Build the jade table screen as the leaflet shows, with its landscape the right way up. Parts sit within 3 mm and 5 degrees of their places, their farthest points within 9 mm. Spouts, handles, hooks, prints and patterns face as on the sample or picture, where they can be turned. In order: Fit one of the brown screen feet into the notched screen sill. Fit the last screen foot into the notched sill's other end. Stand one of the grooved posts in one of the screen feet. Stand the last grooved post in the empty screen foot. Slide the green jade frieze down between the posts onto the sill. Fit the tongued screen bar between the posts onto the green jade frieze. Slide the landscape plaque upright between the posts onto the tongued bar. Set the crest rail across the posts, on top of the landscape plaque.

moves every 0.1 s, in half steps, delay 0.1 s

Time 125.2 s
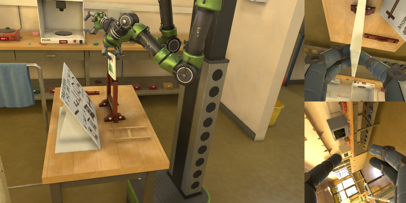C526 R413574627426534557517593466043t500469645i512529646m488530646e533591625 L457601568492587549405508471002t500510645i512491646m488491646e546594517

L506508492511500503500
L508512488514500506500
R504498499 L508516485515500505500
L508520485515500505500
L508522488515500505500
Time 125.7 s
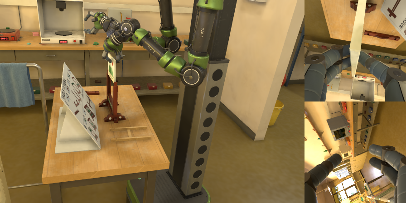C526 R413574627426534557517593466043t500469645i512529646m488530646e533591625 L457605567490582556404508471002t500510645i512492646m488491646e552595514

L508528488512498505500
L508530491510498505500
L506522492
L503510497504500502500
hold
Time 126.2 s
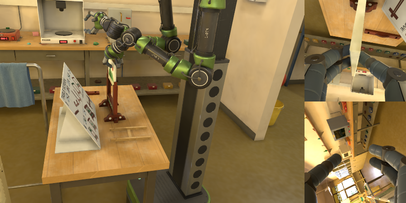C526 R413574626426534557517593466043t500469645i512529646m488530646e533591625 L458611565487577562404507471002t500510645i512492646m488491646e560594511

hold
L503496500t500477488
hold
hold
L504496499
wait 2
L503510500
L503526500
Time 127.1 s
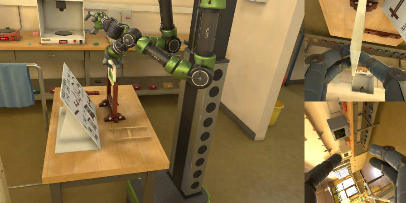C526 R413574626426534557517593466043t500469645i512529646m488530646e533591625 L458611565487577563404508471002t500510645i512492646m488491646e560594511

L503550500
L504564499
L504574499
L504574499
L503568500
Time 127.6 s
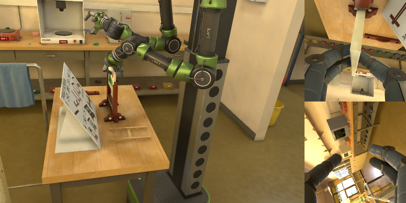C526 R413574626426534557517593466043t500469645i512529646m488530646e533591625 L458621565487577563404508472002t500510645i512492646m488491646e563594511

L503558500
L503544500
L504530499
L503518500
L503510500
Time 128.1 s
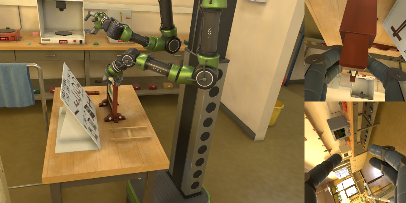C526 R413574626426534557517593466043t500469645i512529646m488530646e533591625 L458634565487577563404508471002t500510645i512492646m488491646e565594510

L503506500
hold
hold
hold
R497520500493502495500 L503502500t500488495i500513494m500511495
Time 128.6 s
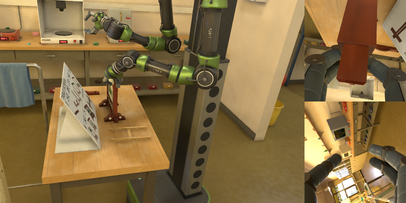C526 R413574626425534557517593466043t500469645i512529646m488530646e533591625 L458635565487577563404507471002t500510645i512492646m488491646e565594510

R496544498485506489500 L503498500t500500501i500501500m500501500
R490572498476510482500 Lt500501500i500499500m500499500
R489590497469512477500 L503496500t500502500i500497500m500497500
R487600498466512474500 L503480500t500503499i500497499m500497499
R488604495465514473500 L503460500t500507500i500492500m500493500
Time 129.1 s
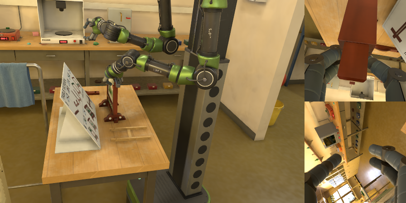C526 R411587626433550555524585452043t500469645i512529646m488530646e530592624 L458634565487577563404507471007t500513645i512489646m488489646e565594510

R488602495463514471500 L503450500t500507499
R488602492462514472500 L501452499500500503500t500505500m500495501
R488602492463514471500 L496458496498500504500
R488602492465514473500 L491462490498500507500m500498500
R485600492465514473500 L483458481495500512500i500499500
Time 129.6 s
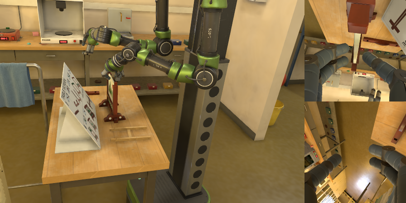C526 R409610625451575544533563430043t500469645i512529646m488530646e522594619 L458625564486577562404506471021t500520645i512482646m488482647e565594510

R485600492465516473500 L473452473493500517500
R486598491465516473500 L460442461489498523500
R486598491466516471500 L449432452487498530500
R486598491466514471500 L438426443484496536500
R486600491466514471500 L432424440484496539500
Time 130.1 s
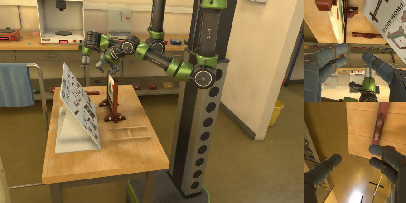C526 R406632622473592527534536413043t500469645i512529646m488530646e511595615 L450614557474578557405489471022t500520645i512481646m488481646e563594511

R489600491465516473500 L432426440482496537500
R489598491465516473500 L435430443484496536500
R489594491466514474500 L446442452484496530500
R491590492472512477500 L459456464487496525500
R495580494480510483500 L476472479
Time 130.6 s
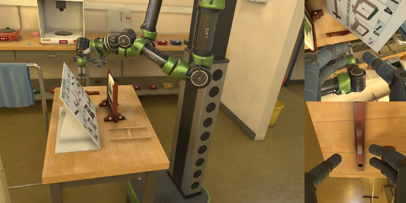C526 R403654620494600504528506404043t500469645i512529646m488530646e498594612 L435600544453575547412462471022t500520645i512481646m488481646e558595513

R500566497488506489500
R501542499493504495500
hold
hold
hold
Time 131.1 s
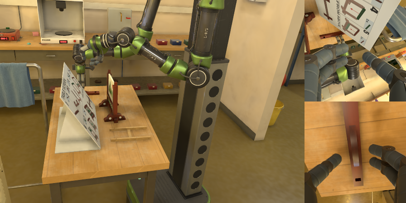C526 R403665619501600497524496403043t500469645i512529646m488530646e491593612 L433597543449574545414458472022t500520645i512481646m488481646e556595513

hold
hold
R501498499
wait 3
R501508499t500502500i500499500m500499500
R501522499t500509498i500494499m500494499
R500536500500498500500t500503500i500498500m500498500
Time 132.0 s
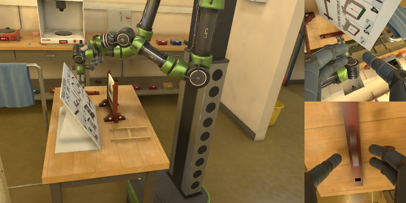C526 R403666619501600497524497403042t500470645i512529646m488530646e491593612 L433597543449574545414458471022t500520645i512481646m488481646e557595513

R500544500t500509498i500493499m500492499 L501500499
R500546500t500497501i500501501m500500501
R503542500
R503528500 L503498500
hold
